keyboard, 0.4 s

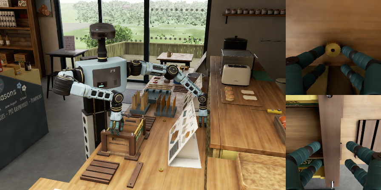R -153 726 1325, -1 100 -2, -26 -2 -97, 43, tips 18 -30 131, 19 29 131, -19 29 131, -19 -30 131. L 467 878 1708, 8 100 -2, 25 0 97, 27, tips 19 21 131, 19 -22 131, -19 -22 131, -19 22 131. Base. Camera 1676, 0 35 94, 100 0 0

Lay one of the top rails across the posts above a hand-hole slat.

R> a63 r12 s51 L> x19 thumb 0 -1 0 index 0 2 -1 middle 0 3 -1 ring 0 -2 -1
